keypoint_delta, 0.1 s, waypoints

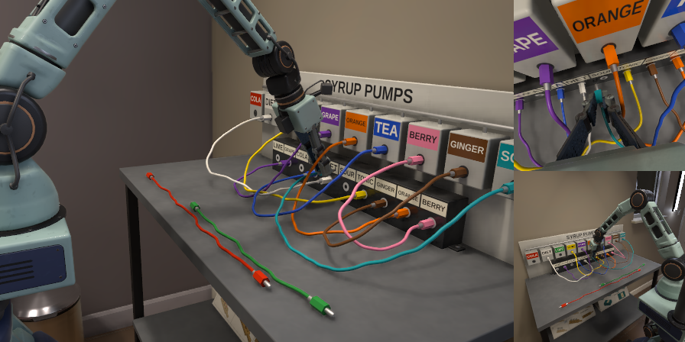R 158 266 1006, 44 87 24, 48 0 -88, 14. Base. Camera 1221, 1 27 96, 100 -2 0

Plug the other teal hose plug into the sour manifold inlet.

R506526488503500495497500505 B500501500
